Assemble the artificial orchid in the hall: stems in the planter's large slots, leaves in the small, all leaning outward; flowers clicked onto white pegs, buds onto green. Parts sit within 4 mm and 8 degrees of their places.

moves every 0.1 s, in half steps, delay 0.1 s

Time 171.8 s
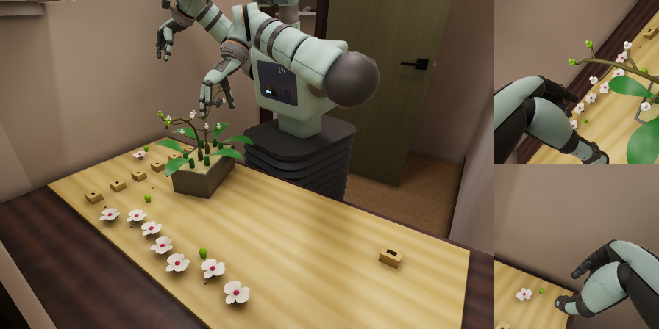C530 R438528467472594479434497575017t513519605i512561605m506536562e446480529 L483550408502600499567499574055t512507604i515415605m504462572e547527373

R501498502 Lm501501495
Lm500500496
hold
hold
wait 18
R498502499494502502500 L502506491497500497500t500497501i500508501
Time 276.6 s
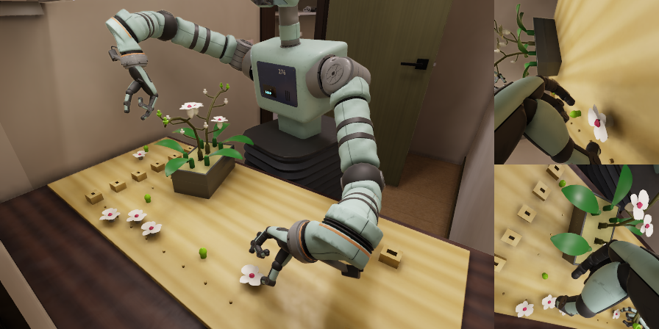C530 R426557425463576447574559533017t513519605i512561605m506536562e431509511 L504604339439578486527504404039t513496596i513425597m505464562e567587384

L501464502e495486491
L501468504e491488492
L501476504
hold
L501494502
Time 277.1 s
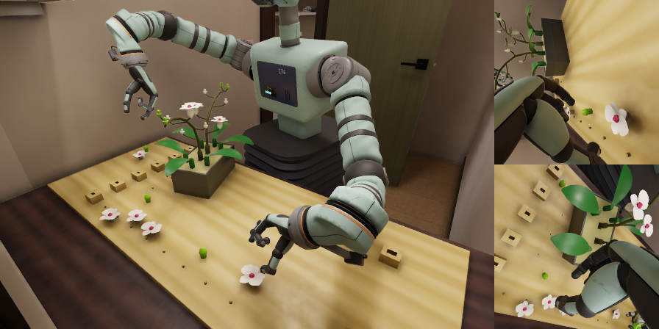C530 R426557425463576447574559532017t513519605i512561605m506536562e431508511 L504597339439578486527504404039t513496596i513425597m505464562e567584382

hold
hold
hold
L501496504501496496500
L504498501503484482500
L509498495503468466500
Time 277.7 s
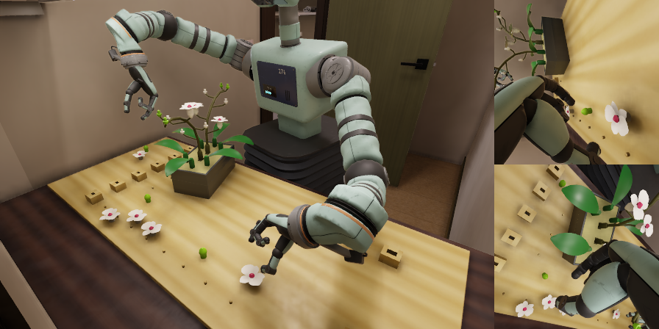C530 R426557425463576447574559533017t513519605i512561605m506536562e431509511 L504597339442580485530503405039t513496596i513425597m505464562e567584382

L512496492501448454500
L514494490498430449500
L512488490493414452500
L506482492485402463500
L498476494478398481500
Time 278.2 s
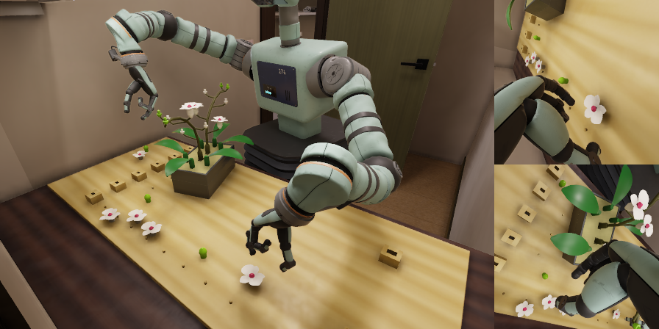C530 R426557425463576447574559533017t513519605i512561605m506536562e431509511 L509597335498593463578479441039t513496596i513426597m505464562e572581380

L489470499473402499500e521488494
L480464504470414517500e525484493
L476464511471430529500e522486496
L475468515476448534500e518490497
L476472517482466532500e512492499
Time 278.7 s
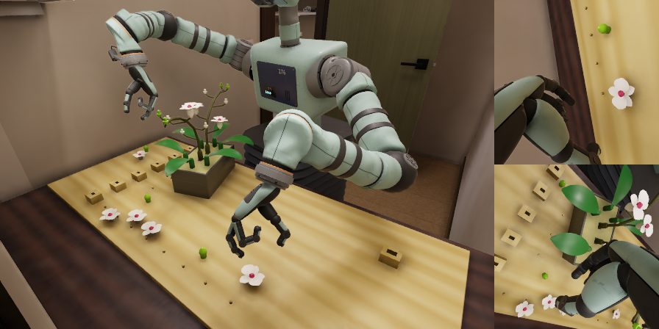C530 R426557425463576447574559533017t513519605i512561605m506536562e431509511 L505589335524585453597484520039t513496596i513425597m505464562e579578379

L484480515488480524500e508496500
L493488510493490512500e504498499
hold
hold
hold
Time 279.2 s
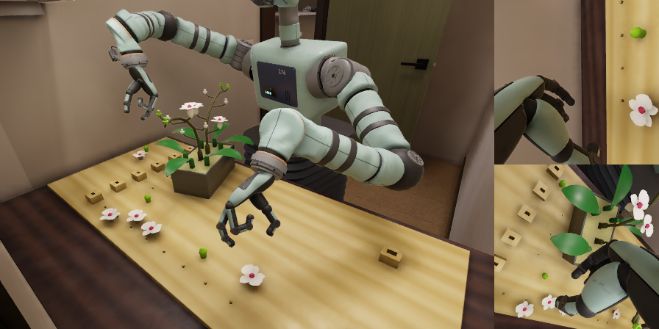C530 R426557425463576447574559533017t513519605i512561605m506536562e431509511 L502586337519584449594500534039t513496596i513426597m505464562e582576378

L501496502
L501504502
L501518504
L501536504
L499554502
L499562502
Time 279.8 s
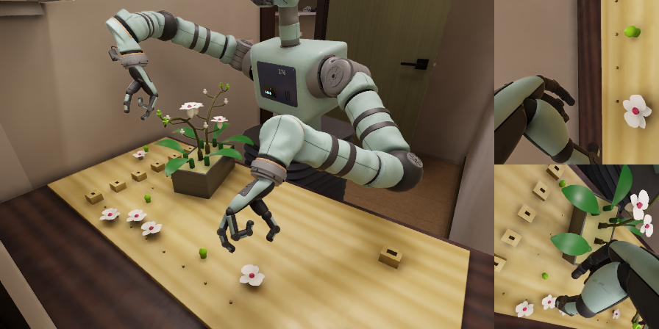C530 R426557425463576447574559532017t513519605i512561605m506536562e431509511 L502590337519584449594500534039t513496596i513426597m505464562e583578379

L501556504
L501546504
L501532504
L501516502
L501506502
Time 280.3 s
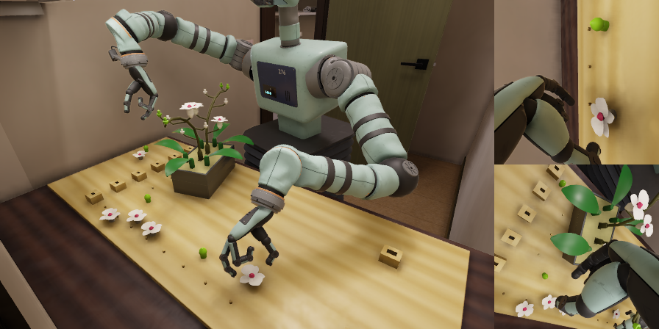C530 R426557425463576447574559533017t513519605i512561605m506536562e431509511 L501605337519584449594500534039t513496596i513426597m505464562e584584383

hold
hold
hold
L501502504
L501510504499498502500
L501520502
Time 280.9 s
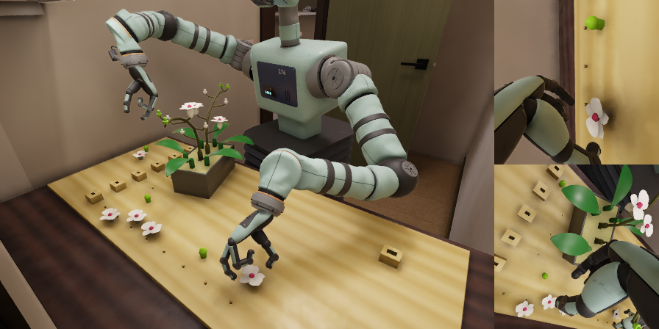C530 R426557425463576447574559532017t513519605i512561605m506536562e431509511 L502607337519584449594500534039t513496596i513426597m505464562e585585384

L501524502500498500500
L501520502
L501514504t500497497i500503497
L501508504t500495495i500505494
L501502502t500493495i500507495
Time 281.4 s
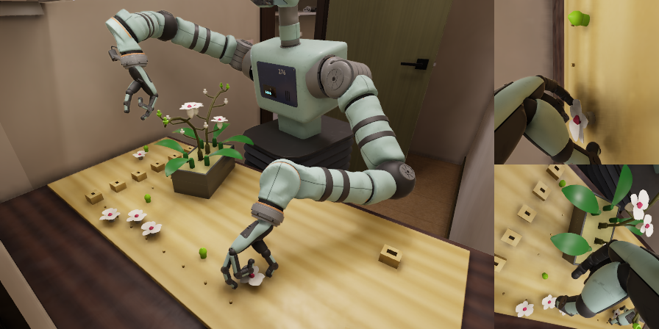C530 R426557425463576447574559533017t513519605i512561605m506536562e431509511 L502613337519584449594500535038t513495596i513426597m505464562e585588386

L501502502t500492497i500504498
L501502502t500498500i500502499m500500499
Lt500497499i500502499m500500501
Lt500499499m500500501
Lt500496499i500504499m500500499
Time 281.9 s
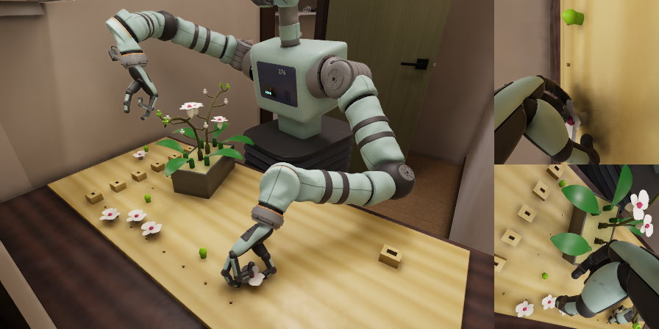C530 R426557425463576447574559532017t513519605i512561605m506536562e431509511 L502615337519584449594500535026t513487591i513433591m505464562e585588386

L501496504t501496499i501505500m501500500
Lt501497500m501500500
Li501505500m500500501
Lt500499500i500505500
Lt500498500
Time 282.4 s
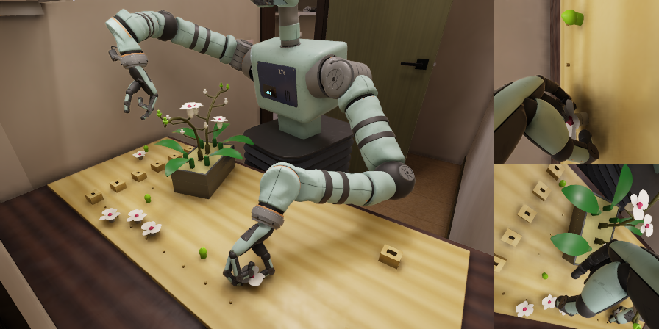C530 R426557425463576447574559532017t513519605i512561605m506536562e431509511 L502615337519584449594500535019t514483590i514440591m506464562e585588386

Lt500498500i500504500
Lt501496500i501504500
Lt501496500i501504500
Lt501496500i501504500
Lt500497500i500504500
Lt500497500i500504500
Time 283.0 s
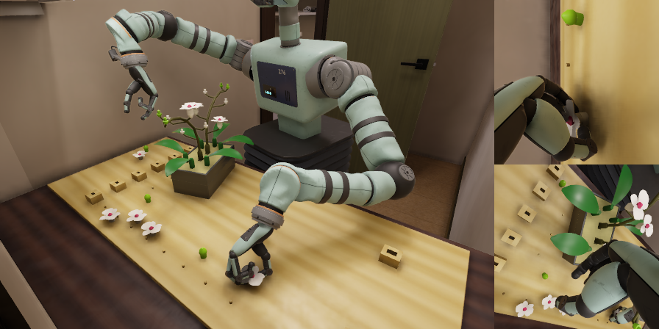C530 R426557425463576447574559532017t513519605i512561605m506536562e431509511 L502615337519584449594500535011t514478590i515446591m505464563e585588386

Lt500497500i500504500
Lt500497500i500504500
hold
Lt500499499i500501499m500500499
L501494502t500498498i501503498m500500497
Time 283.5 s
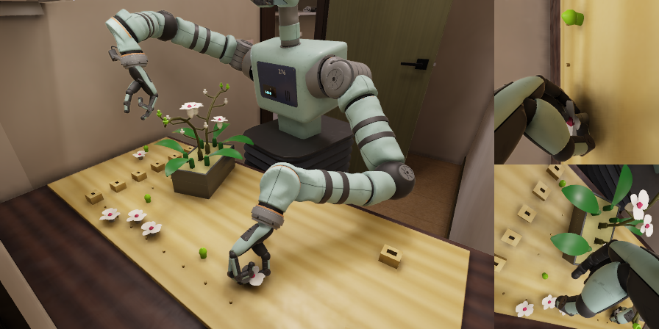C530 R426557425463576447574559532017t513519605i512561605m506536562e431509511 L502615337519584449594500535005t515475591i515450592m505464563e585588386

L501490502
L501484502t501496499i501504499m500500497
L501476502m500500497
L501470504
L501468504t500496499i500504498m500500497
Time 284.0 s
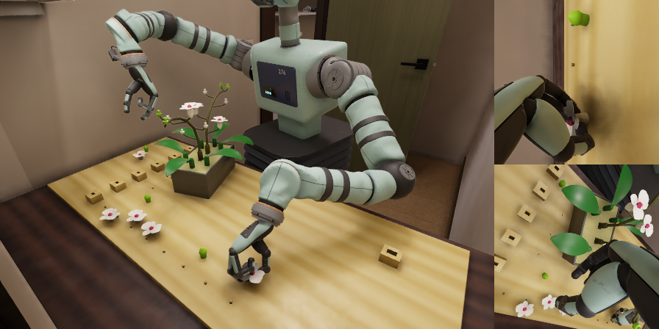C530 R426557425463576447574559533017t513519605i512561605m506536562e431509511 L502612337519584449594500535004t515474590i516451591m505464559e585587386

L501468502
L501478502
Lm500499498
hold
hold
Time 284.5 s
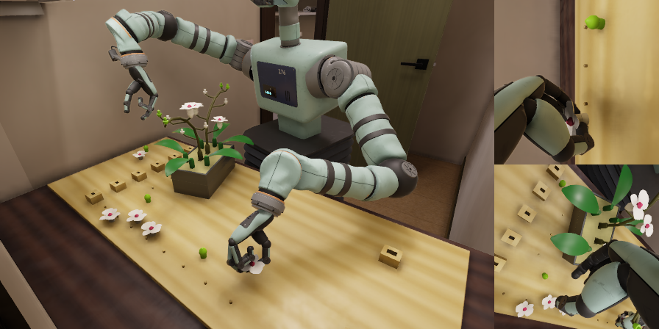C530 R426557425463576447574559532017t513519605i512561605m506536562e431509511 L502607337519584449594500535004t515474590i515452591m505463555e585585384

L500484508500506500500
L500470515501512498500
L499460532503520495500
L499452546503526495500
L494448560503532495500
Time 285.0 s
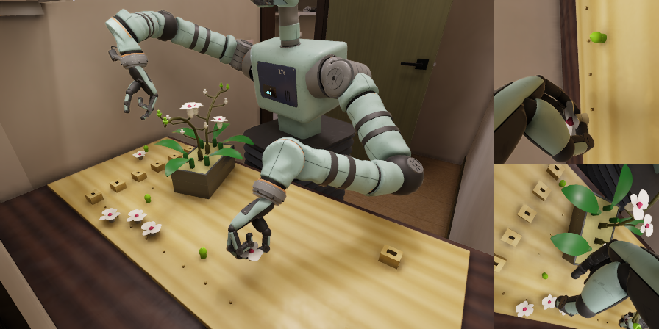C530 R426557425463576447574559533017t513519605i512561605m506536562e431509511 L501600341515584448597498524004t515474590i515452591m505463554e586582383

L493446569504534493500
L489446572507536494500e496472485
L488446574507536494500
L486446575505536496500
L484448575505538496500
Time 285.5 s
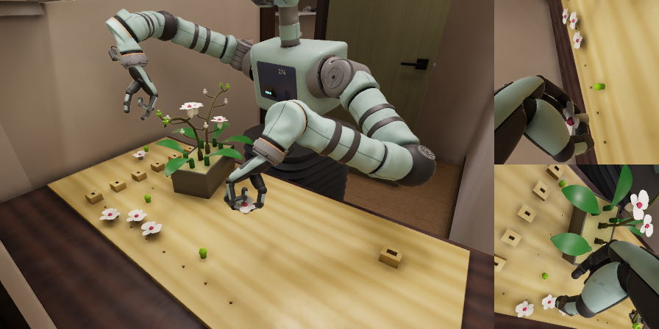C530 R426557425463576447574559533017t513519605i512561605m506536562e431509511 L498587360503586448599492492004t515474590i515452591m505463554e588574378

L482448576506538498500
L478448577506536500500e469478486
L476450578504536501500e463482486
L476452578504538501500e459482487
L474452576502538501500e453482489
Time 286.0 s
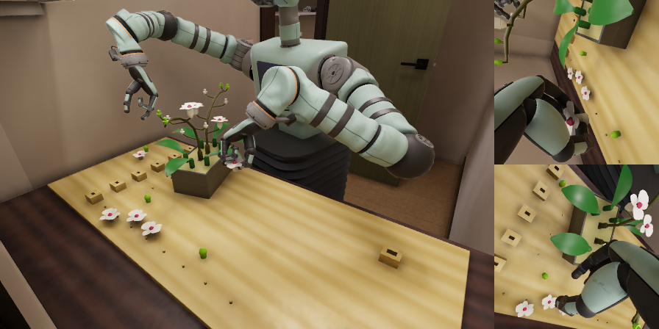C530 R426557425463576447574559533017t513519605i512561605m506536562e431509511 L492574380486587453591492458004t515474590i515452591m505463554e582566374

L472452577503536503500e445484491
L469454580504536505500e440488492
L466458578504536505500e434492496
L464460579502536506500e429494500
L462464579500536506500e428498502
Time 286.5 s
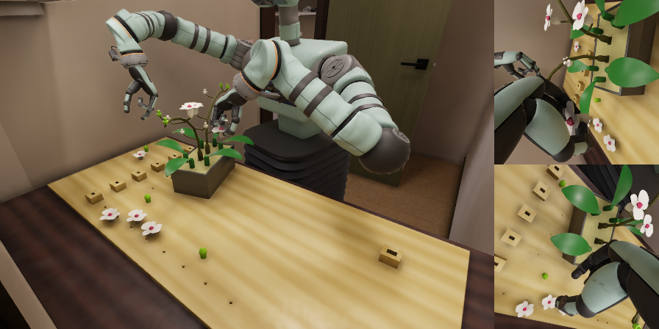C530 R426557425463576447574559532017t513519605i512561605m506536562e431509511 L483562400469587463572496430004t515474590i515452591m505463554e567561371

L463472575498534509500e426504511
L464478569498532509500e432510515
L469490559500526506500e442514517
L475500545499520504500
L485508527499514504500
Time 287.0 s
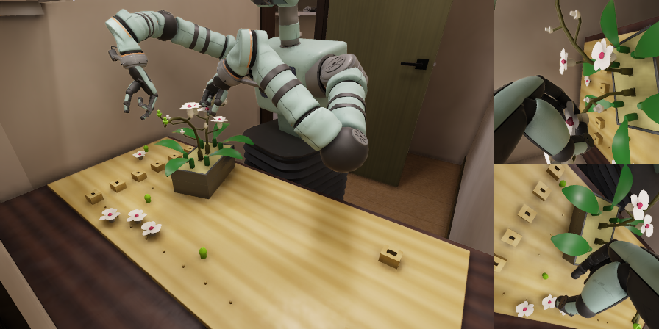C530 R426557425463576447574559532017t513519605i512561605m506536562e431509511 L473558419455585472549498413004t515474590i515452591m505463554e549561374

L495510512
L502508506501502502500
hold
L501498502
hold
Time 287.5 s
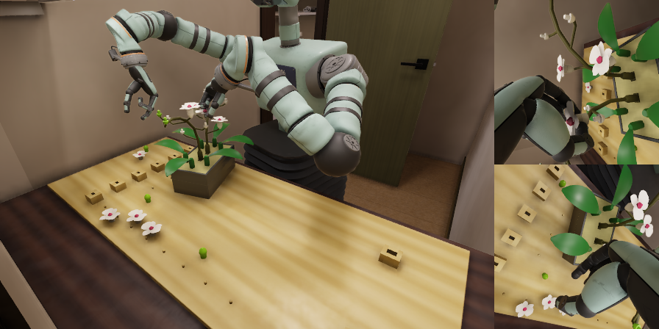C530 R426557425463576447574559532017t513519605i512561605m506536562e431509511 L471560421452584475545499411004t515474590i515452591m505463554e547565376

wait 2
L504500499
L505506496502500499500
L504508499
L501506502
L499502502
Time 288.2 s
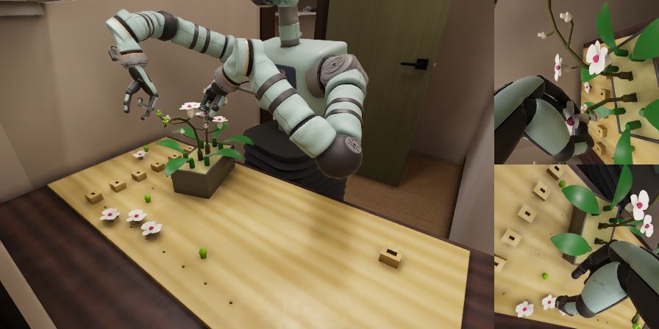C530 R426557425463576447574559532017t513519605i512561605m506536562e431509511 L472561420452584475545500411004t515474590i515452591m505463554e548566376

L497500503
L495500504
L497500503
L501502502
L503504503
